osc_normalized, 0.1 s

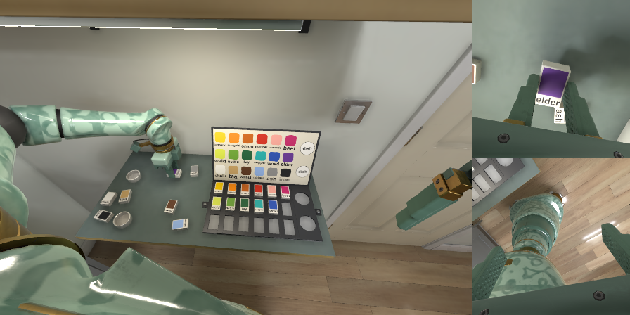R 294 -186 346, 0 0 -100, 0 -100 0, 110. L 403 417 55, 0 0 -100, 95 32 0, 29. Base. Head 24 46. Camera 112 33 564, 63 28 -72, 41 -91 0

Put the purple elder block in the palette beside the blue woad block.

[0.000, 0.000, 0.000, 0.000, 0.000, 0.000, -1.00, 0.013, -0.112, 0.020, -0.001, -0.003, -0.114, 0.98, 0.000, 0.000, 0.000, 0.000, 0.000]
